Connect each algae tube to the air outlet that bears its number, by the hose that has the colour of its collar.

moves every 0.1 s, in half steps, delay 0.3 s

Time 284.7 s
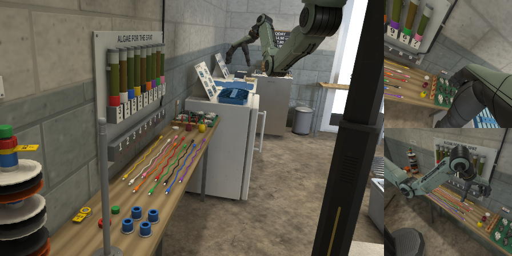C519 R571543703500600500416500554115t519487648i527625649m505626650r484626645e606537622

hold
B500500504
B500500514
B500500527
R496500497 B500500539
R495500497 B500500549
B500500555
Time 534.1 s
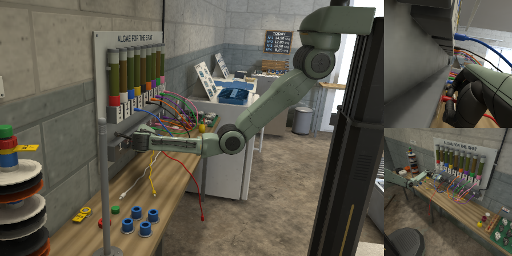C519 R446628579465573559532450581000t518542628i524568633m508554576r487551567e545598524

hold
hold
R500500498t503513493i503485491
Rt499500500i500499500
R498500500t500499500i500501500
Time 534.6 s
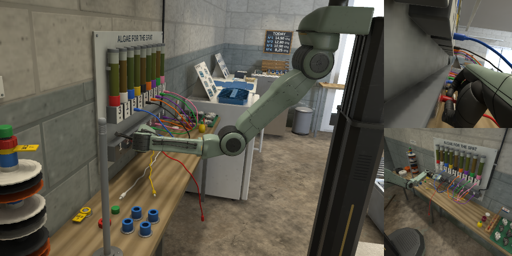C519 R446628579465573559532450581000t519542628i525568633m508554576r487551567e546599524

R500498498500498500500t500499500
R513488488500492500500t500499500i500501500
R527476479500486500500t500498500
R534474464500482500500t500495500i499505499m500500501r500500501
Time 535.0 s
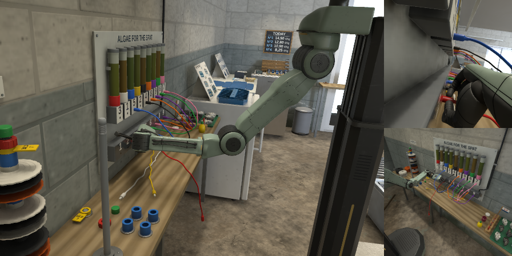C519 R446628578465573558531450581002t519541629i524570633m508554576r487551567e546599524

R531478451502480500500t502492500i499508498m500499506r500498506
R524494432502480498500t503490502i499510498m500498509r500499506
R522508415503480496500t502492500i499508499m500498509r500499507
R542514425506480489500t501497500m500500507r500499506
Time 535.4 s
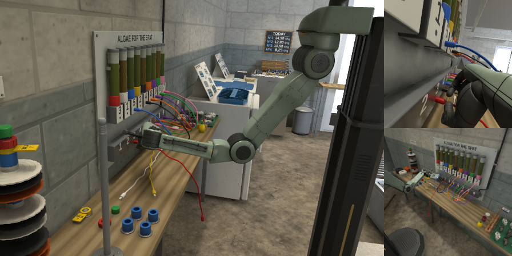C519 R452623570458573553521450584009t519536628i524575632m508553578r487551570e559608523

R570516447513484478500t501501499r500498505
R587516467516486473500m500501502r500499503
R591518476516488471500m500500501
R590524480517490469500
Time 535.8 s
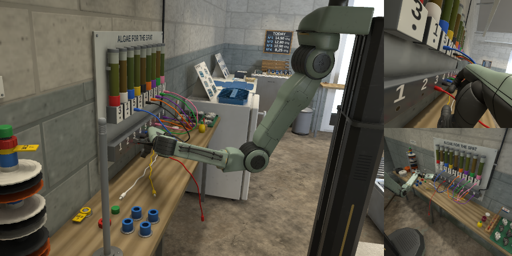C519 R459625556456574550506446584019t521529629i523582631m508552588r487549577e568613519

R590526480517490469500
R588532478515490468500m500500501
R585538475513490466500
R581548472513490466500
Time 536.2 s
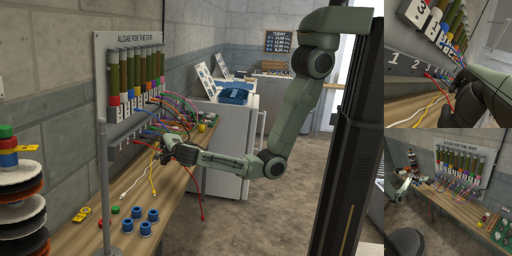C519 R482630550469576557482437575018t522531628i523583631m508552589r487548579e590621521

R578556471511490466500
R574562470511492466500
R572568470511492468500
R569576472509490467500
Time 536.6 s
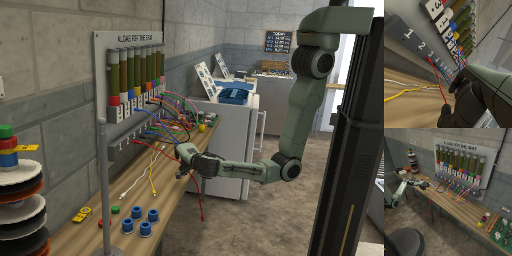C519 R499638544482576562463436568017t522531628i523583631m508552590r487548579e601623524

R566580475509490465500
R564582479511492466500
R561584482511492468500
R560584488511492468500
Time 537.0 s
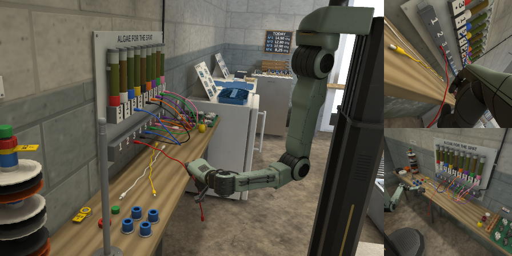C519 R515653538495574567443442559017t522531628i523583631m508552590r487548579e611623528

R558586496513492466500
R554586503513492466500
R549584508513492468500
R541582517511490468500
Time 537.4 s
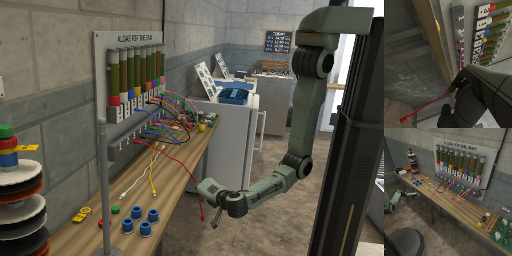C519 R529671535507566575426453549017t522531628i523583631m508552590r487548579e615623531

R532580523509490467500
R519578528505490466500
R505574534501488465500
R488568538497486467500
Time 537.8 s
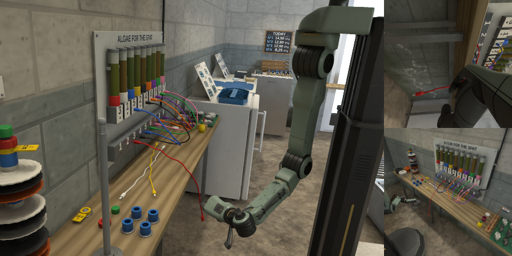C519 R540689538517554582413468538017t522531628i523583631m508552590r487548579e615623531

R471560541492484470500
R454552544489482473500
R443544547487478475500
R446532544488480481500
